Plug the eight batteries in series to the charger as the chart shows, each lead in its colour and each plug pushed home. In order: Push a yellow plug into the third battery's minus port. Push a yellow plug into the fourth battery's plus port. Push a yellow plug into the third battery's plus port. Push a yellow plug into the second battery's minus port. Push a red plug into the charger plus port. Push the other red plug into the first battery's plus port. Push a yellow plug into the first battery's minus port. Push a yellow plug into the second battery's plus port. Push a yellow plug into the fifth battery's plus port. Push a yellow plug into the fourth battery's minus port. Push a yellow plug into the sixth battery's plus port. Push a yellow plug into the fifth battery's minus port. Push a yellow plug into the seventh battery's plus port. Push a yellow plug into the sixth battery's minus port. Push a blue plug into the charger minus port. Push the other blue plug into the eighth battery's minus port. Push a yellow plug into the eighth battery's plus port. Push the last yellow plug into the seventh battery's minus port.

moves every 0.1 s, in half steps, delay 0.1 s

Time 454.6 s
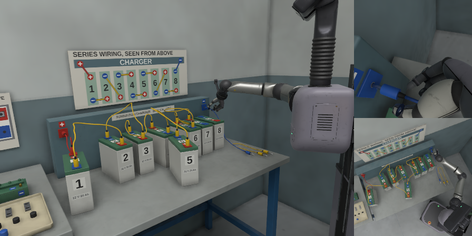C512 R550568630426555537567557548014t513520605i513558606m505536563r492533556e632538567

R499502496507506504500t500505500i501493500
R498500498507508506500t500506500i501493500
R498500498507506506500t500506500
R498498500507506504500t500506499
R498498502505504503500t500505498i501494498m500500499r500500499
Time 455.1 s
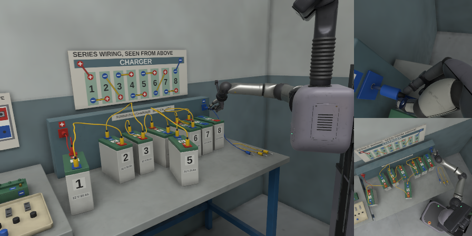C512 R550568630426551543567557547001t513529605i514548606m505537563r492533556e633538567

R492498506t500502500i500499500m499500500r500501500
R489498512m499500500
R483498521t500503500i500496499
R479498528t501507498i501491497m501500498r500500498
R476498532m501500497
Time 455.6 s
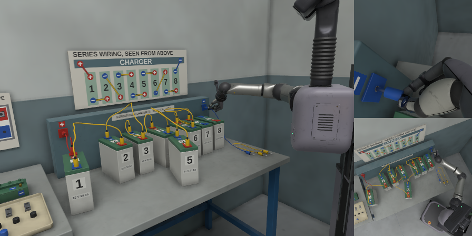C512 R549568632426550545567557547000t512531605i513547606m505536562r492534556e632538567

R478500526
R476500525t502505498i501494498m500500497r500500498
R477502521t502504499i501495499r500500498
R484500515i501496499
Ri501495499
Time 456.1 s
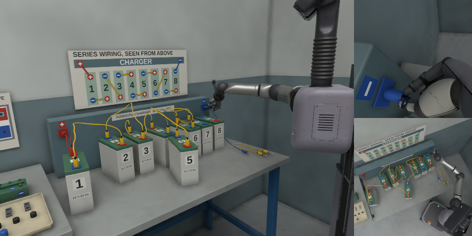C512 R547568636426550545567557547000t510530605i513547606m505537558r492534552e627539567

R485502511
Rt503504499i501496499m500500501
Rr500500501
Rt503503499m500500502
hold
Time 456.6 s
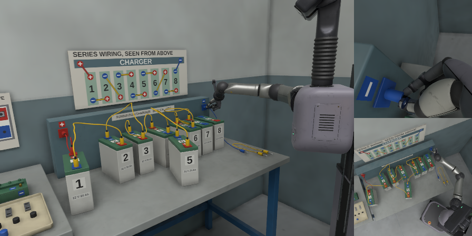C512 R547567636426550545567557547000t510530605i513547606m505537559r492534552e626539567

Rr500500501
R489500504t501502500i500498500
R497500495t500500501i500501500m500500499r500500499
R516492477t500498500i500502500r500500499
R540480458t500497500i500503499
R563474438508490500500t500496499i499505499
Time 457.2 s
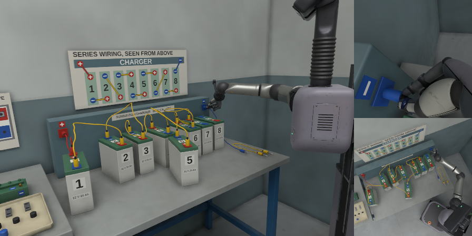C512 R548567635426550545567557547000t510528605i514546606m505537559r492534552e628538567

R578474427522478501500t501492500i499511499m500500501r500500501
R574488427535464500500t502485500i499518500m500500502r500500502
R561504432541452499500i500516500r500500503
R545516438542444497500m500500502e612478450
R538520441540440497500t501496500e594474449
